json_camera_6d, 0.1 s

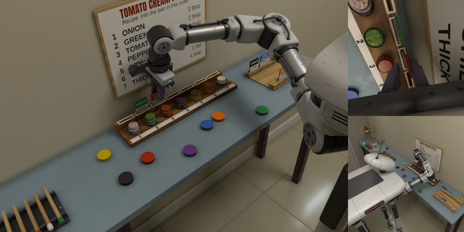R -57 -77 1012, -8 62 78, -61 -65 46, 27. Base. Camera 1379, -8 -77 -63
{"arm": {"position": [-0.057, -0.077, 1.012], "rotation": [-0.790, 0.437, -0.429, -0.608, -0.647, 0.460], "gripper": 0.027}, "base": [0.000, 0.000, 0.000]}

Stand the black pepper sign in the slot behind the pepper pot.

{"arm": {"position": [-0.056, -0.081, 1.008], "rotation": [-0.790, 0.437, -0.430, -0.608, -0.648, 0.460], "gripper": 0.027}, "base": [0.000, 0.000, 0.000]}
